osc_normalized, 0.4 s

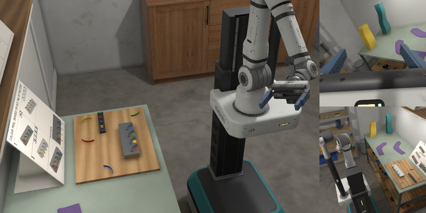R 461 -118 1175, 64 -77 -7, -74 -58 -34, 110. Base. Camera 1339 -694 1877, -80 17 -57, 23 97 -4

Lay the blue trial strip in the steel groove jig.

[-0.004, -0.003, 0.000, 0.000, 0.000, 0.000, -1.00, 0.527, -0.027, -0.141]
